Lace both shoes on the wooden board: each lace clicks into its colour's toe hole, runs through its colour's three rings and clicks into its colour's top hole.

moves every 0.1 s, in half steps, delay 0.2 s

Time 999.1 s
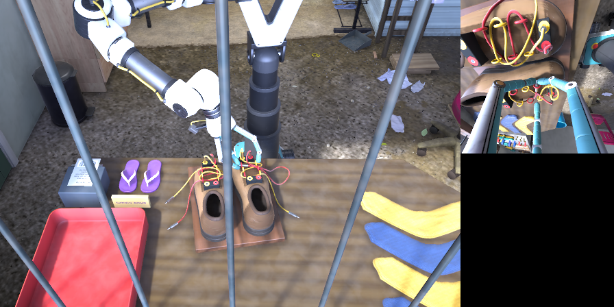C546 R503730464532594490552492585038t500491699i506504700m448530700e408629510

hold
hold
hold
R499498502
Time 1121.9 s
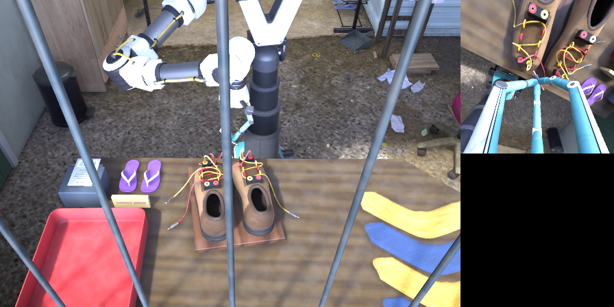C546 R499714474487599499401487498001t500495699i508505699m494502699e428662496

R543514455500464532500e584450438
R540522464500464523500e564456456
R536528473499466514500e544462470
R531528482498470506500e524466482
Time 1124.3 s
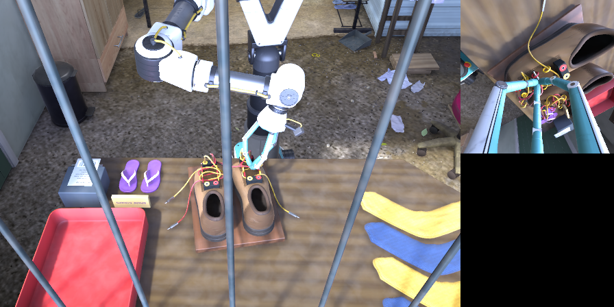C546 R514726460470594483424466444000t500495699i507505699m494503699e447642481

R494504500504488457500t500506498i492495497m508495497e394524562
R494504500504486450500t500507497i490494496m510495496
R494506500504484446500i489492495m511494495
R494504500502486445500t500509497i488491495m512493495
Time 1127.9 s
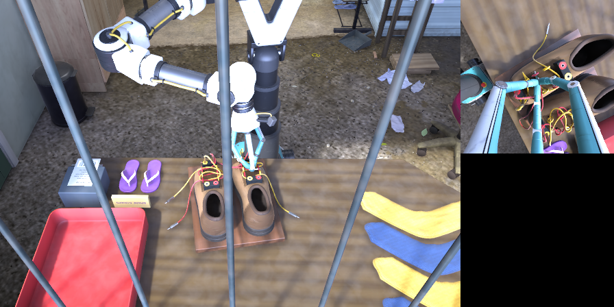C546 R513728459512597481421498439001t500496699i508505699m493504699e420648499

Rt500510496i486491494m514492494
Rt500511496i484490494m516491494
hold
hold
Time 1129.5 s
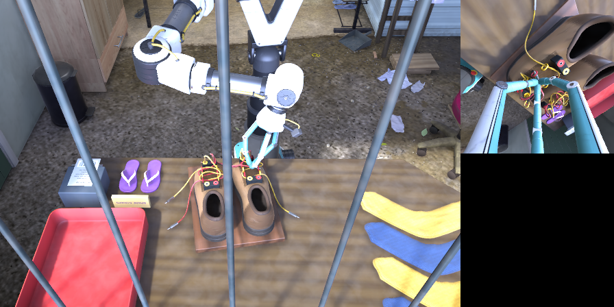C546 R513726460467593485417464458000t500496699i507504699m495503699e450646481

hold
hold
hold
hold
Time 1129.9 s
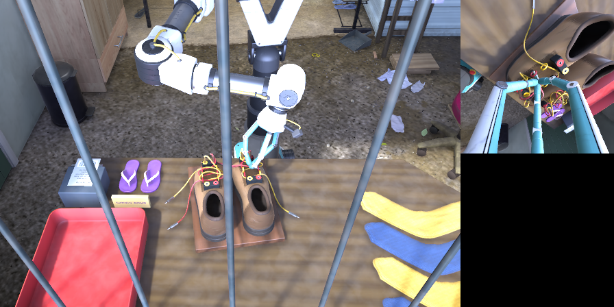C546 R513726460466593485417463458000t500496699i507504699m495503699e450646480

hold
R499498502504486501500
R500500500509470505500
R500500500507464503500
R502500501504468500500
R500498500502480490500
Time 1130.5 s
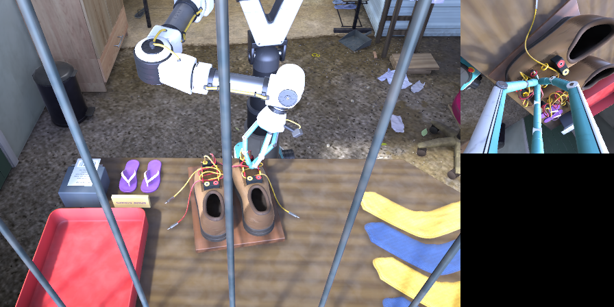C546 R513726460467593484422463449000t500496699i507504699m495503699e450645480

R497496501500488483500
R496496500502490473500
R495500502501490464500
R496504500502486456500
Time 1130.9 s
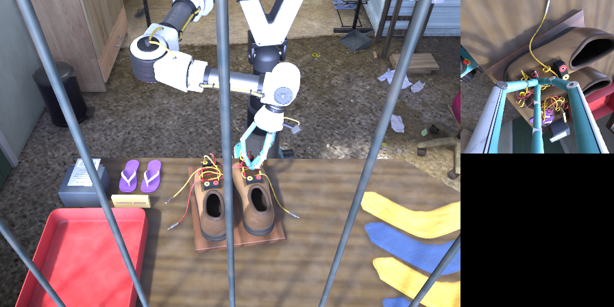C546 R513726459474595482427469440000t500496699i506505699m495503699e443644483

R498504499502486449500
R500504500504484446500
R503504499504486446500t500509497i488491495m512493495
R505502498501492460500t500510496i488489494m514492494
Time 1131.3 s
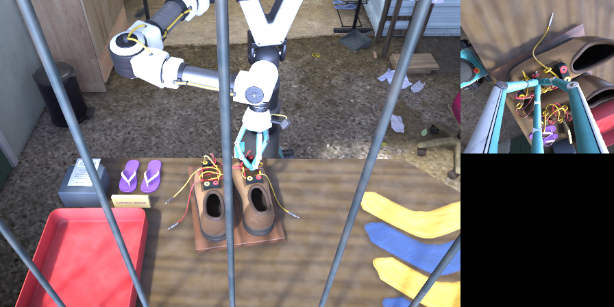C546 R513727459500599483426489434000t500497699i505506699m493504699e426647494

R510502497500496477500t500511495i486488493m516490493
hold
hold
Rt500510496
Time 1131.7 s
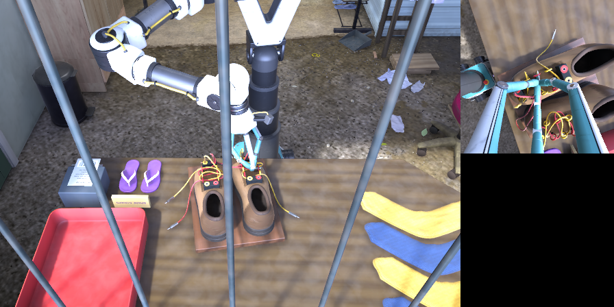C546 R513727460521597485429505430001t500498698i504508699m492505699e417649502

hold
hold
R509500499
R502498501500500500500
R501500503
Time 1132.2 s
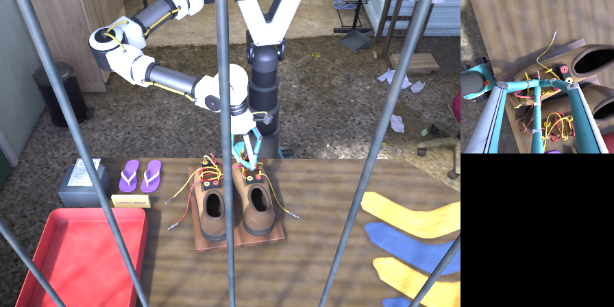C546 R513727460521597486429505430001t500498698i504508699m492505699e417649502

R500500504
hold
hold
R503500503
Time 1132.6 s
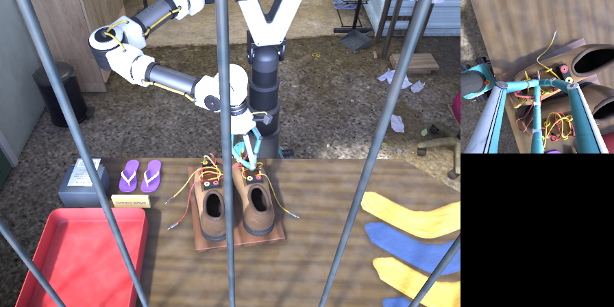C546 R513727460521597486429505430000t500498698i504507699m492503699e416648503

hold
hold
hold
R501500503
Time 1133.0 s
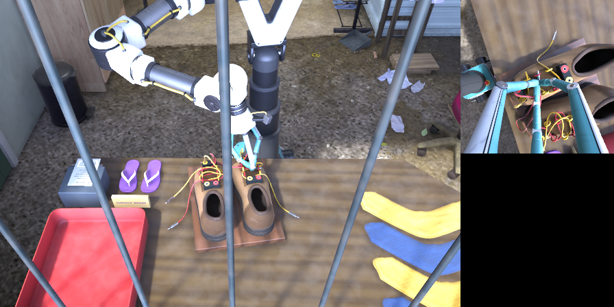C546 R513727460521597486429505430000t500498698i504507699m493503699e416648503

R500500504
R500498506
Rt500507498i491490496m511495497
R500498504
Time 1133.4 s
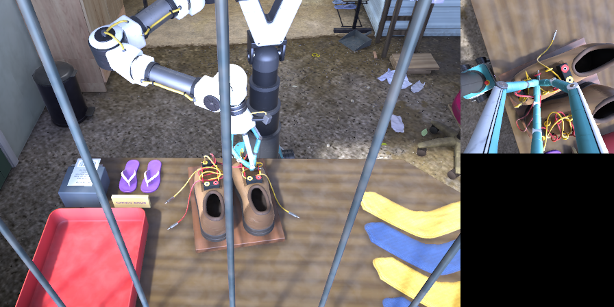C546 R513728460521597486429505430000t500497698i504507699m494503698e416648503

Rm510495496
Ri491491495m511495496
Rt500508497
Ri490490495
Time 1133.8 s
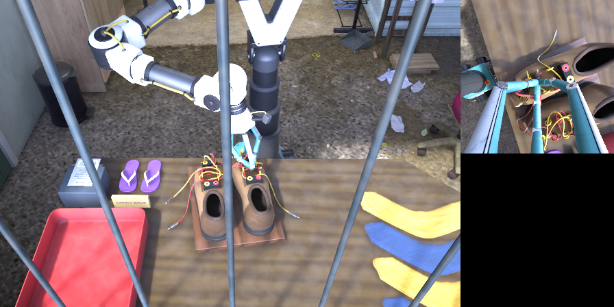C546 R513728460521597486429505430000t500497699i504506699m494502699e415648503

Rt500509497m512494495
hold
R501500503t500509496i489490494
hold
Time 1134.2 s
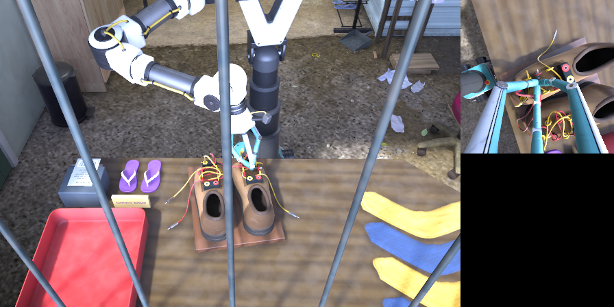C546 R513728460521597486429505430000t500497699i504506699m494502699e415648503

Rt500510496m513494494
Ri488489493m514493494
Rt500511496i487488493m515493494
hold
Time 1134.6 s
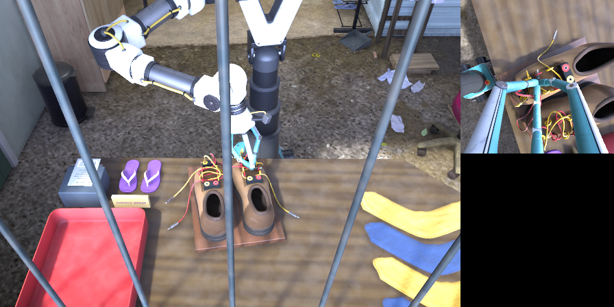C546 R513728460521597486429505430000t500497699i504506699m494502699e415648503

hold
Rt500510496i503502499
hold
Rt500510497i503502499
Ri506501500
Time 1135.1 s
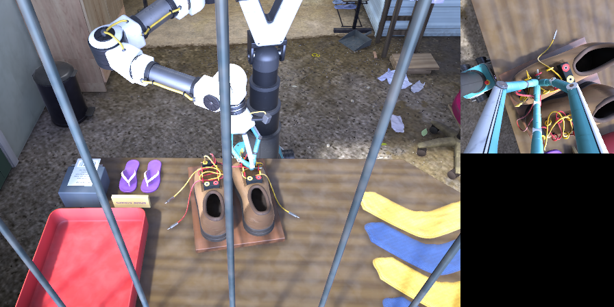C546 R513728461521597486429505430000t500498698i505507699m495504699e415649503

Ri506500501
Rt500508497
Ri502499501
hold
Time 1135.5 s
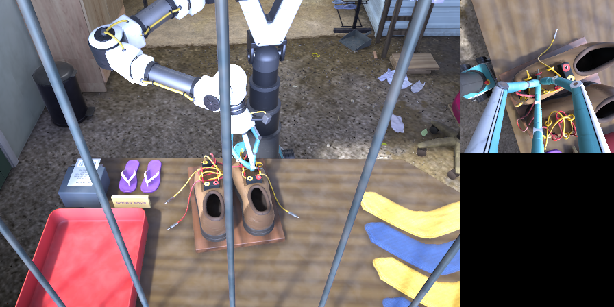C546 R513728461521597486429505430002t500499698i512509699m495505699e415649503

Rm514490493
hold
hold
R503490503
R502480505
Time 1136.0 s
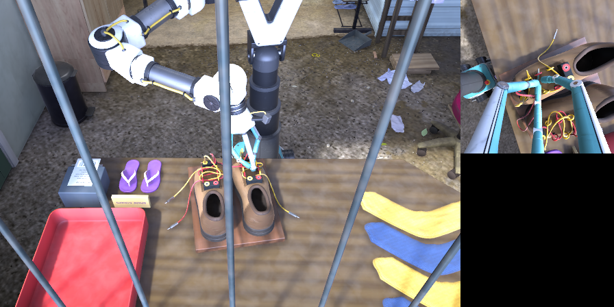C546 R513728461521597486429505430003t500499698i513508700m495505699e415648503

R500474504501498509500
R499474502503498520500
R498482499504494534500e550476449
R499490497507492542500
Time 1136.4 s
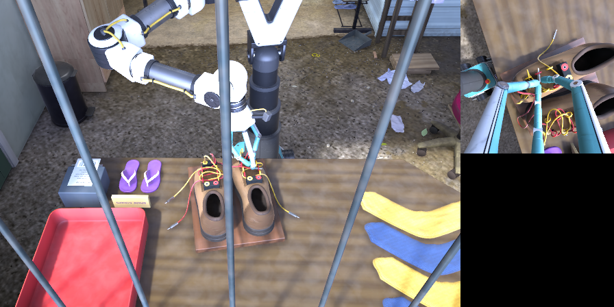C546 R512725461517597486429503430003t500499698i513508700m495505699e417647501

R497496497508492546500
R496498499507492542500
R498498499504496529500
hold
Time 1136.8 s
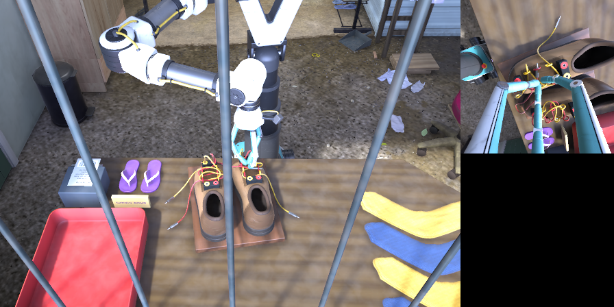C546 R510724460494599490433489426003t500499698i513508700m495505699e429644491

hold
hold
hold
R501498503
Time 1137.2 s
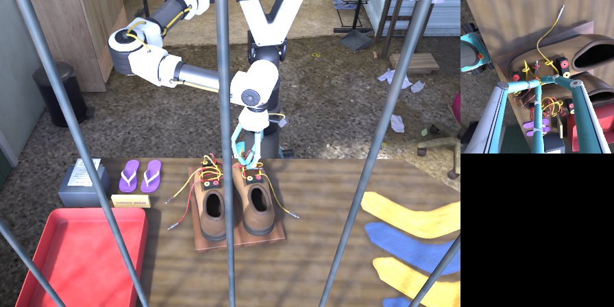C546 R509724460488599491434485426003t500499698i513508700m495505699e432643489

Rt500490501i494497500m489504500
Rm484507503
Rm483508503
Rm483510503
Rm485509501
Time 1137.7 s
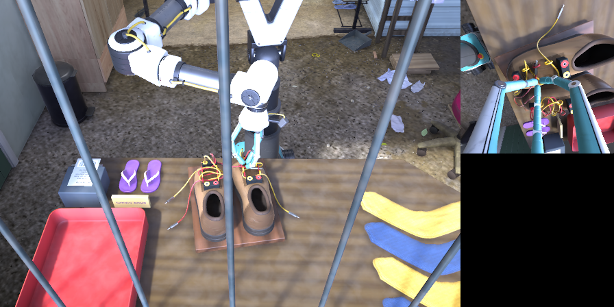C546 R509724460488599491434485426013t500490699i508505700m483510701e432643489

Rm486508500
Rm486508499
Rm487508498
Rm487508498
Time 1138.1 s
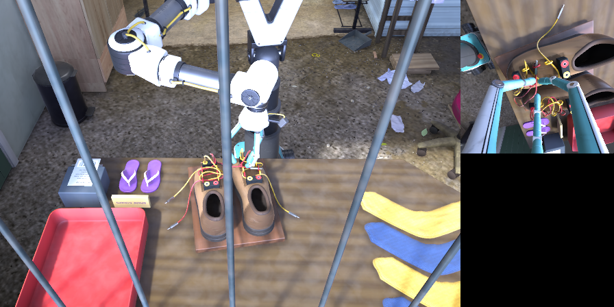C546 R509724460488599491434485426027t500489699i507505700m465521702e432643489

Rm490506498
hold
hold
hold
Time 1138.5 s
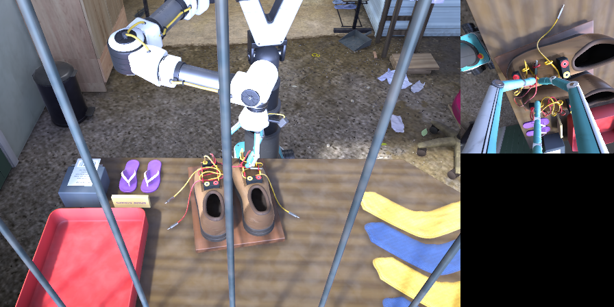C546 R509724460488599491434485426039t500489699i507505700m449530700e432643489

R502506501500502500500
R502516501502504501500
R502524501
R504524501
R508516501
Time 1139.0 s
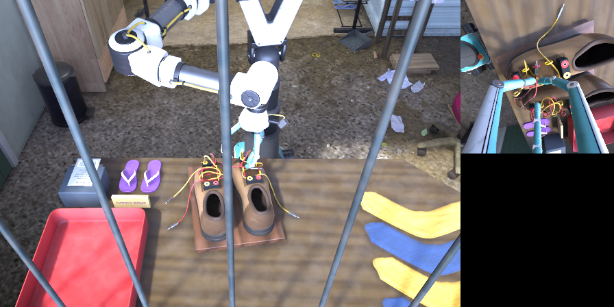C546 R509726460488599492433485427040t500489699i507505700m448530699e433644489

R513508501498496499500
R516502498497492501500
R518498498497488501500i501499500
R518498498500486500500i504498501
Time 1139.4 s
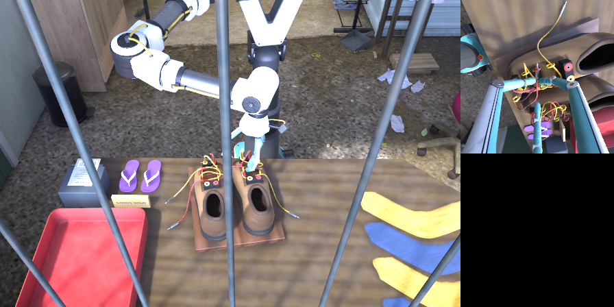C546 R510729460488599492434485426040t500489699i506505699m448530699e434645488

R518498498500486500500i507497501
Ri509498502
R508498501i510499502
Ri509501503
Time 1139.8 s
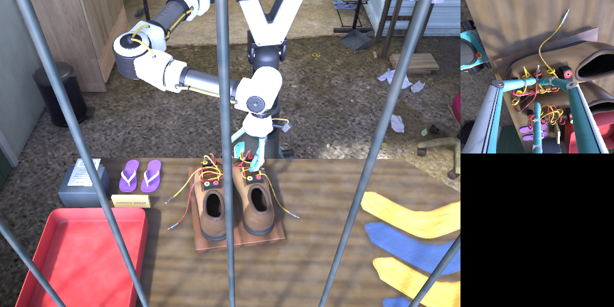C546 R512729459488599490440485422039t500490699i507503699m448530699e436645487

Ri508503503
Ri507505504
Ri506506504
Rt500495500i514508502
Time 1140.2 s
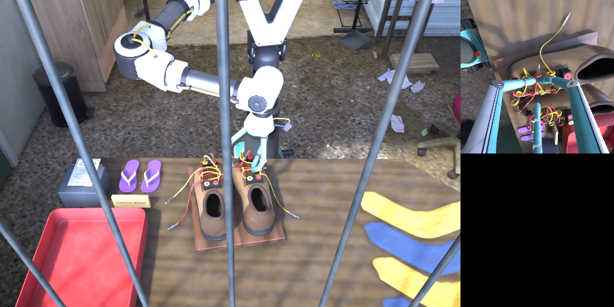C546 R513728459488599490441485421040t500489699i508503699m448530699e436645487

Ri512505500
Rt500494500i510503498
Rt500491502i512504500
Rt500489503i512505501
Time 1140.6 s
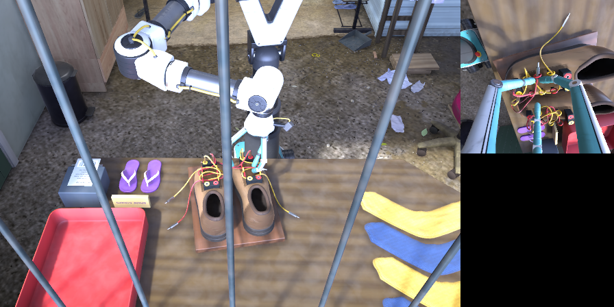C546 R513728459488599490441485421045t500487698i514505698m448530699e436645487

Rt500488503i511504503
Rt500487504i505502504
Rt500486504i498499503
hold
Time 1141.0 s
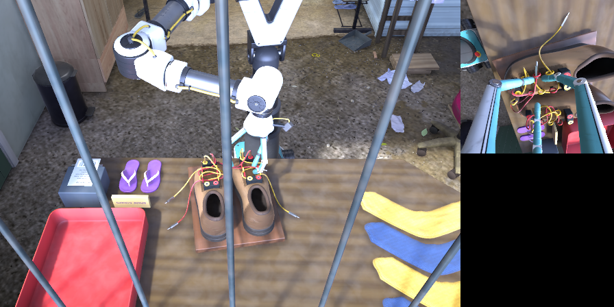C546 R512728459488599490440485421050t500485699i517506698m448530699e436645487

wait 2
R506496507
R506486507
R510476506503500503500
R517468507503502508500t500503498i498502499
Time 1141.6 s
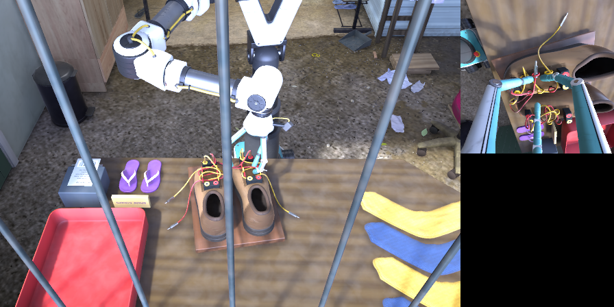C546 R512728458488599489441484421050t500483701i517504699m448530699e436645487

R531474503504504517500t500508496i498501499
R542484497507506526500t500512495
R545494494507506526500t500502499
R540498496506504524500t500498501i500501500
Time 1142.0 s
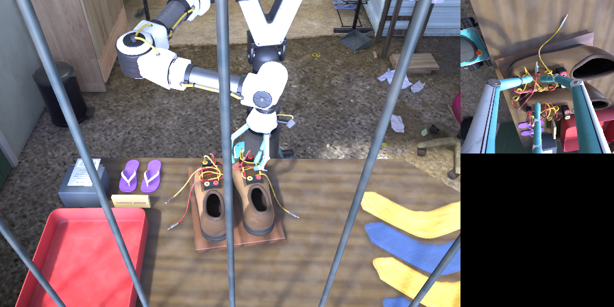C546 R515724459482598491441482421047t500486698i514506699m448530699e444643482

R524500499t500496502
R510500502
Rt500499501
hold
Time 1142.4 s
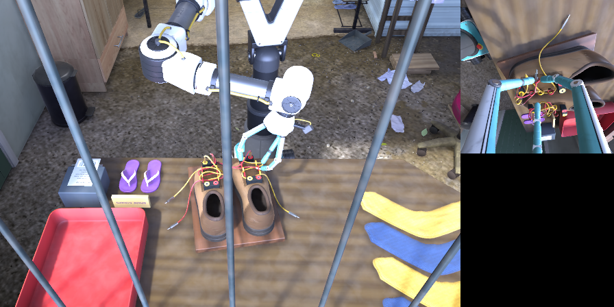C546 R520723458470595495441478422048t500485699i514507699m448530699e455643478

R501498503
hold
R506502502500502506500
R507508503502506516500e544494487
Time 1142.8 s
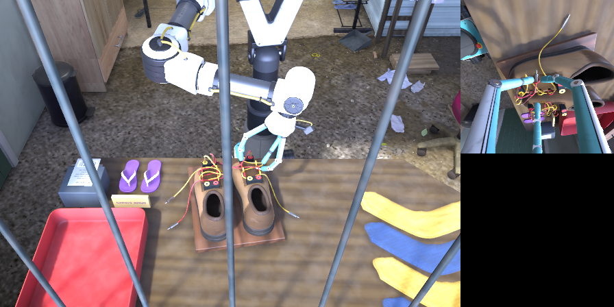C546 R520724458470595495442478422048t500485700i514507699m448530699e455643478

R508514501503510525500e567488481
R508520501504510529500e576478480
R506520500503508525500e566478485
R502518501e542480491
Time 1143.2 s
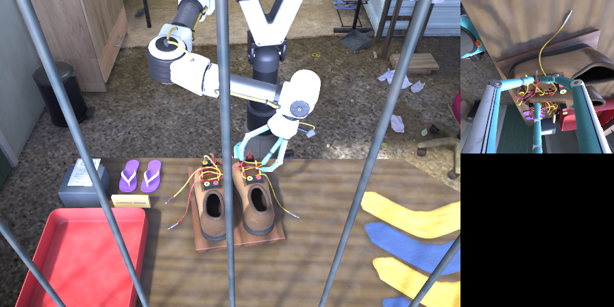C546 R520725458461592497441473424048t500485700i514507699m448530699e464641476

R497514501e514488497
hold
hold
Ri500501501
